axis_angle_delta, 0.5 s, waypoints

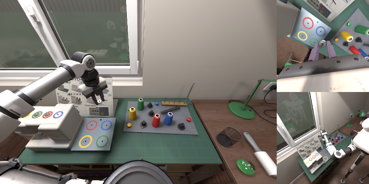R 621 209 265, 0 -1 -100, 72 -69 1, 26. Base. Head 0 42. Camera 254 0 659, 74 0 -67, 0 -100 0

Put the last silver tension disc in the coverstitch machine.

position: -5.3 17.9 1.0; rotation: -0.04 -0.02 -1.00 3.3; gripper: 2.1
base: 0.0 0.0 0.0
